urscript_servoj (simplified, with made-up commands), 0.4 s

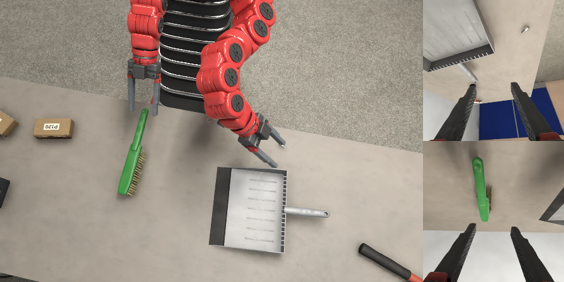R joints -41 -1 -29 34 -63 -22 3, 502 11 958, 69 1 -72, 4 100 5, 58. L joints -17 5 28 25 13 -39 88, 556 400 955, 12 66 -75, -98 18 0, 58. Torso joints 811. Camera 857 295 1796, -33 -8 -94, -20 98 -2
right: servoj([-0.7162, -0.0238, -0.5051, 0.5973, -1.1003, -0.3829, 0.0584])
right: rq_move(69)
left: servoj([-0.2982, 0.0853, 0.4877, 0.4383, 0.2337, -0.6722, 1.5319])
left: rq_move(70)
set_torso([0.811])

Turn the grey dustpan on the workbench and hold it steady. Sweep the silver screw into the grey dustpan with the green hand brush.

right: servoj([-0.9071, -0.0978, -0.5190, 0.6276, -1.1269, -0.2858, 0.1488])
left: servoj([-0.6550, 0.1406, 0.4654, 0.3020, -0.0325, -0.6736, 1.7064])
